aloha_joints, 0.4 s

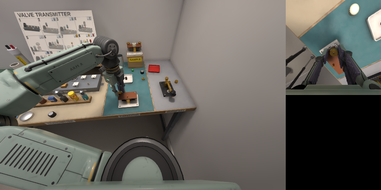R joints -83 109 76 120 -113 -92 80, 598 130 80, 0 0 -100, 88 -48 0, 30. Torso joints 606. Base. Camera 233 -1 482, 64 -1 -76, -1 -100 0
[-1.456, 1.901, 1.331, 2.089, -1.978, -1.603, 1.395, 0.25, 0.606, 0.000, 0.000, 0.000]

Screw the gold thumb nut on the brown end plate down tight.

[-1.459, 1.904, 1.330, 2.092, -1.979, -1.600, 0.520, 0.25, 0.606, 0.000, 0.000, 0.000]
